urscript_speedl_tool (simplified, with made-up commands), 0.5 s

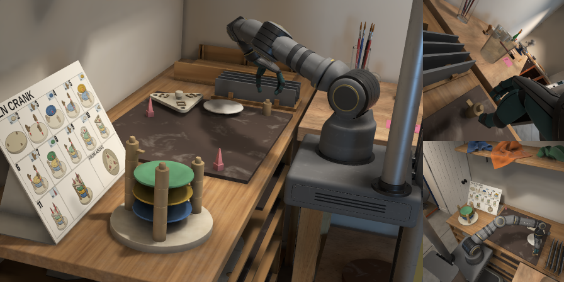R 219 634 1963, 0 100 0, 99 0 -11, 39, tips 13 13 104, 18 65 106, 3 65 105. Base. Camera 1589, 2 39 92, 100 -6 0

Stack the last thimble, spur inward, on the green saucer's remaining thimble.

speedl(in_tool([0.000, 0.001, 0.091, 0.00, 0.00, 0.02]), a=5)
rq_move(131)
set_thumb([0.000, 0.000, 0.000])
set_index([0.000, 0.000, 0.000])
set_middle([0.000, 0.000, 0.000])
set_base([0.000, 0.000, 0.000])
